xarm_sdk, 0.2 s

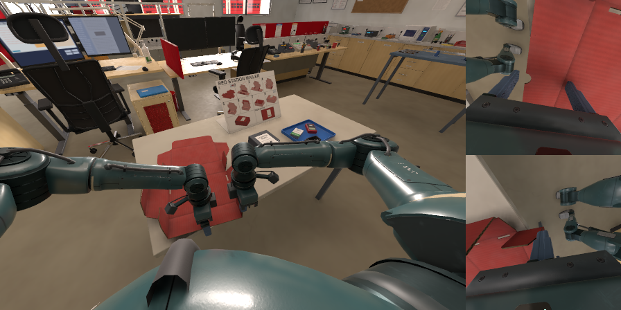R 345 -125 74, -11 0 -99, -99 1 11, 0. L 371 1 17, -5 -1 -100, 100 0 -5, 93. Base. Head -16 43. Camera 108 -23 548, 70 -20 -68, -27 -96 0
right.set_servo_cartesian([344.8, -124.9, 74.0, 174.0, -0.1, -90.4])
right.set_gripper_position(0)
left.set_servo_cartesian([370.8, 0.6, 17.4, -177.2, 0.6, 89.9])
left.set_gripper_position(718)
base.move(0.0, 0.0, 0.0)
head.move(-15.9, 43.0)

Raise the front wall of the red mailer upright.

right.set_servo_cartesian([364.5, -125.2, 87.0, 173.8, -0.6, -90.4])
left.set_servo_cartesian([368.6, 1.7, 10.3, -175.4, 0.6, 89.5])
base.move(-0.1, 0.0, 0.0)
head.move(-15.8, 43.0)
